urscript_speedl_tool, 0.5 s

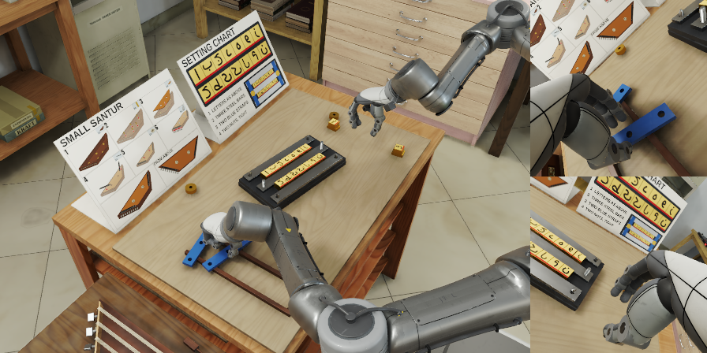R 274 880 1100, 0 100 0, -68 0 73, 40, tips 14 23 134, 26 79 136, 7 79 135, -11 43 71. L -99 974 753, 0 100 0, 68 0 -74, 29, tips 15 -30 133, 25 -76 135, 7 -75 135, -11 -44 70. Base. Camera 1843, 0 70 72, 100 0 0

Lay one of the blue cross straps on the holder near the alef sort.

speedl(in_tool([0.000, 0.000, 0.000, 0.00, 0.00, 0.00]), a=5) # right
rq_move(155) # right
set_thumb([0.000, 0.000, 0.000]) # right
set_index([0.000, 0.000, 0.000]) # right
set_middle([0.000, 0.000, 0.000]) # right
set_ring([0.000, 0.000, 0.000]) # right
speedl(in_tool([0.000, 0.000, 0.022, 0.00, -0.01, 0.00]), a=5) # left
rq_move(204) # left
set_thumb([0.002, -0.004, 0.002]) # left
set_index([0.000, 0.014, 0.000]) # left
set_middle([0.000, 0.012, 0.001]) # left
set_ring([0.000, 0.000, 0.004]) # left
set_base([0.000, 0.000, 0.000])
